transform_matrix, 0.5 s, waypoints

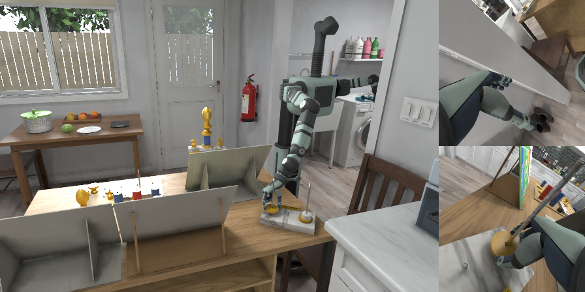R 474 -613 841, 34 -12 -93, -34 -94 0, 33, tips 11 7 104, 13 69 105, 5 37 53, -8 36 47. L 217 400 1048, 0 1 -100, -77 64 0, 81, tips 13 10 103, 18 -89 104, 3 -90 105, -11 -90 102. Base. Camera 1298 -1314 1507, -83 44 -34, 47 88 1
right matrix: 0.879 -0.337 0.337 0.474 -0.314 -0.941 -0.123 -0.613 0.358 0.002 -0.934 0.841; gripper: 0.033; thumb: 0.011 0.007 0.104; index: 0.013 0.069 0.105; middle: 0.005 0.037 0.053; ring: -0.008 0.036 0.047
left matrix: -0.637 -0.771 0.005 0.217 -0.771 0.637 0.009 0.400 -0.010 0.002 -1.000 1.048; gripper: 0.081; thumb: 0.013 0.010 0.103; index: 0.018 -0.089 0.104; middle: 0.003 -0.090 0.105; ring: -0.011 -0.090 0.102
base: 0.000 0.000 0.000

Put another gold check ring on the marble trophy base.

right matrix: 0.878 -0.337 0.340 0.475 -0.313 -0.941 -0.124 -0.613 0.361 0.002 -0.932 0.827; gripper: 0.035; thumb: 0.011 0.006 0.104; index: 0.013 0.070 0.105; middle: 0.005 0.037 0.054
left matrix: -0.637 -0.771 0.004 0.217 -0.771 0.637 0.009 0.401 -0.010 0.002 -1.000 1.048
